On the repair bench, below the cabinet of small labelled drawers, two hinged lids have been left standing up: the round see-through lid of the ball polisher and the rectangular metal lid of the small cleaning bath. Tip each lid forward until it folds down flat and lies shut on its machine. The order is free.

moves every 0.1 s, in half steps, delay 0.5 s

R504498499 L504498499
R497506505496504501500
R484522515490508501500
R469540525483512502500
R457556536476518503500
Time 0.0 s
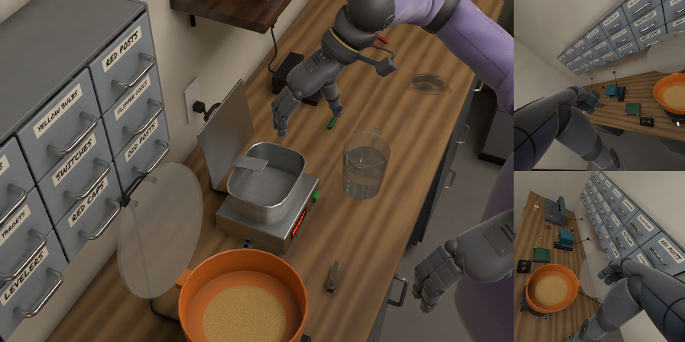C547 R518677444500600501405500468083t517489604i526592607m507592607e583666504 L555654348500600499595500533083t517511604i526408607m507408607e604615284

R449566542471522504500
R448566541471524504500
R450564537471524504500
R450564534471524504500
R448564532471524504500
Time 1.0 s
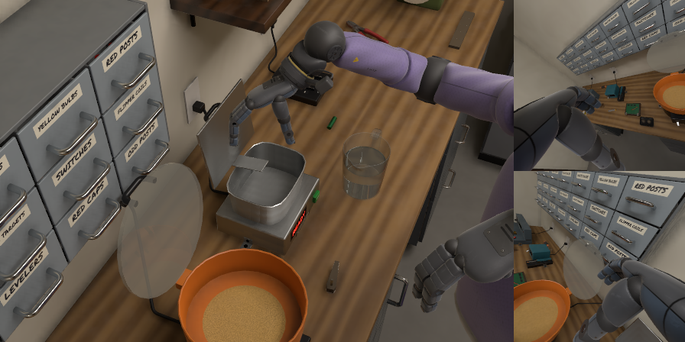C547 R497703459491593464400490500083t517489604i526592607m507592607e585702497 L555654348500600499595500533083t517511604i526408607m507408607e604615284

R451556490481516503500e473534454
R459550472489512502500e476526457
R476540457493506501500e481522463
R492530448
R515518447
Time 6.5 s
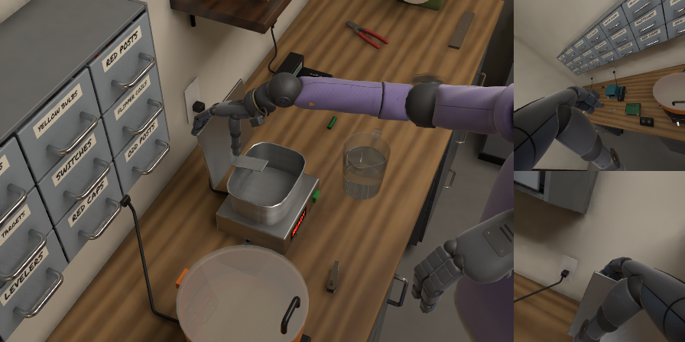C547 R476748503468593481416482551083t517489604i526592606m507592606e583712490 L555654348500600499595500533083t517511604i526408607m507408607e604615284

R580526461494494487500e559514501
R577540464492494485500e554512498
R572554466492494485500e549514492
R560566471494494487500
R548570479492496488500
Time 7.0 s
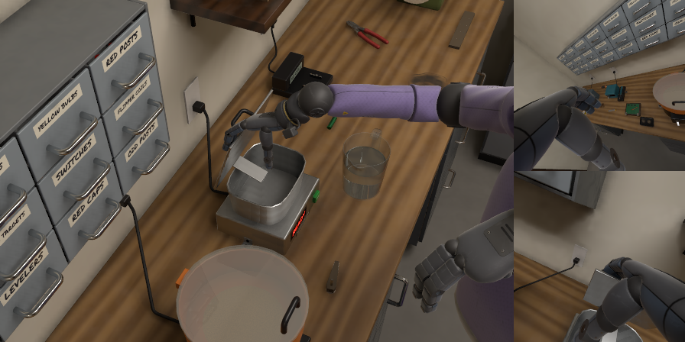C547 R494750494475594477414489550083t517489604i526592606m507592606e599715493 L555654348500600499595500533083t517511604i526408607m507408607e604615284

R535564485495496491500
R523556490498498494500
R513540494
R509524495
R506500495
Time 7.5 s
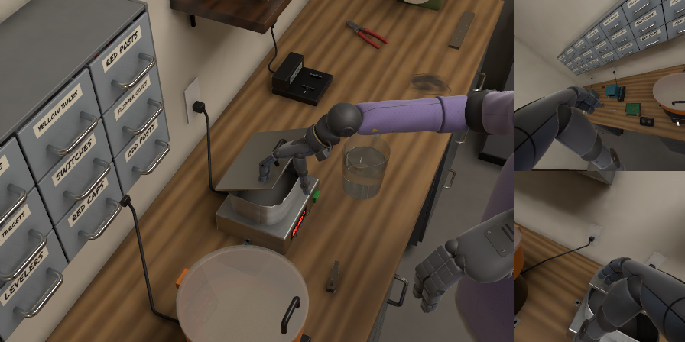C547 R514766485489594469411505546083t517489604i526592606m507592606e615720491 L555654348500600499595500533083t517511604i526408607m507408607e604615284

R507474493e504498502
R513442491e514490509
R519418488e517480517
R523400487e517474522
R525396486e514472522
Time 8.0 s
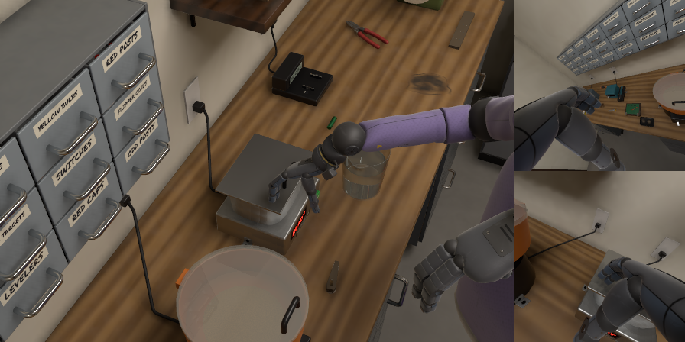C547 R518776483492594467411508545083t517489604i526592606m507592606e616722489 L555654348500600499595500533083t517511604i526408607m507408607e604615284

R522414486499498499500e510478518
R518436490
R510464494
hold
hold
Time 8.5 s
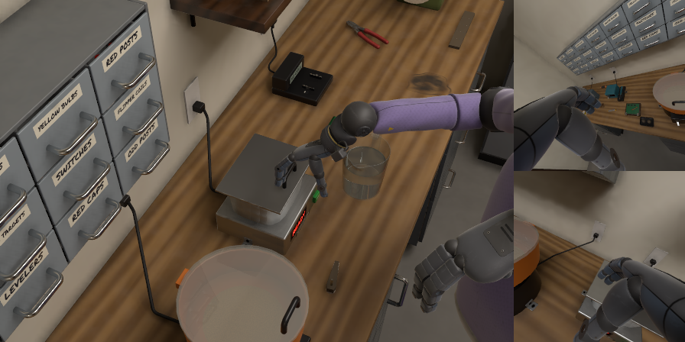C547 R522755480492594468411507545083t517489604i526592606m507592606e621717494 L555654348500600499595500533083t517511604i526408607m507408607e604615284

hold
hold
hold
hold
hold
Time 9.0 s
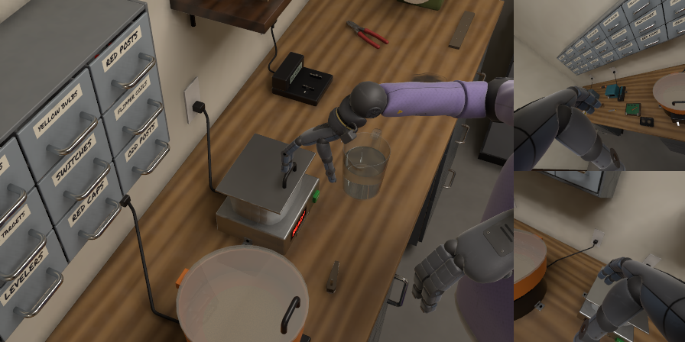C547 R524746479493594467411508544083t517489604i526592606m507592606e622715495 L555654348500600499595500533083t517511604i526408607m507408607e604615284

hold
hold
hold
hold
hold
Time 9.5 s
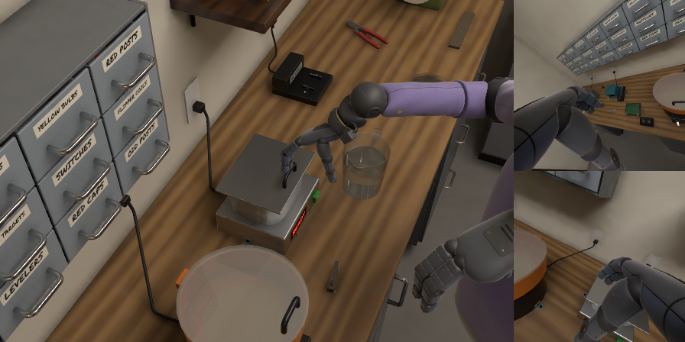C547 R524746479493594467411508544083t517489604i526592606m507592606e622715495 L555654348500600499595500533083t517511604i526408607m507408607e604615284

hold
hold
hold
hold
hold
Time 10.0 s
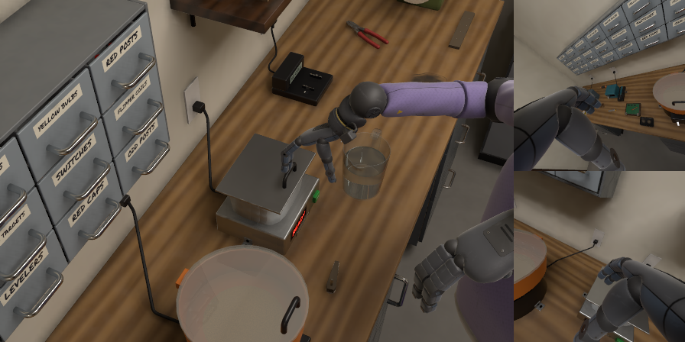C547 R524746479493594467411508544083t517489604i526592606m507592606e622715495 L555654348500600499595500533083t517511604i526408607m507408607e604615284

hold
hold
hold
hold
hold
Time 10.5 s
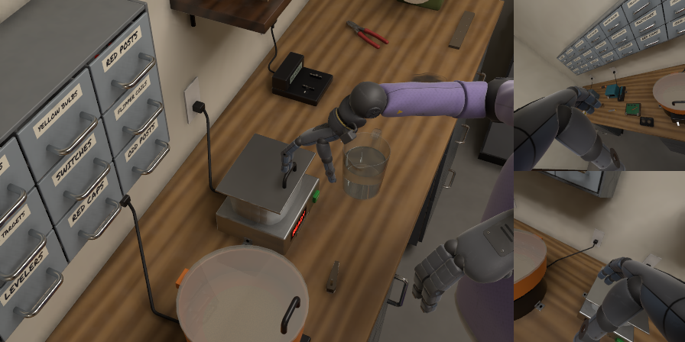C547 R524746479493594467411508544083t517489604i526592606m507592606e622715495 L555654348500600499595500533083t517511604i526408607m507408607e604615284

done
